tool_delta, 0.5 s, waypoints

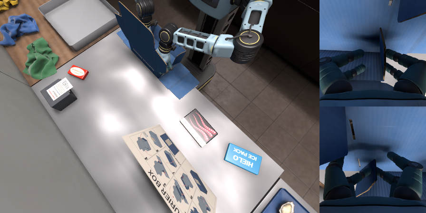R -110 725 622, -14 98 -12, 67 0 -74, 92, tips 19 -69 130, 19 39 129, -19 8 122, -19 -10 121. L -20 715 449, -22 96 -20, 68 0 -73, 34, tips 19 27 112, 19 -23 109, -19 -23 109, -19 31 115. Base. Camera 1577, -2 95 31, 100 2 0

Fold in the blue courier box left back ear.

R499501499500500498508t500500500i500509502m499491495r500513494 L504513497500506501492t500500500i500509500m500509500r500499500 B500500500
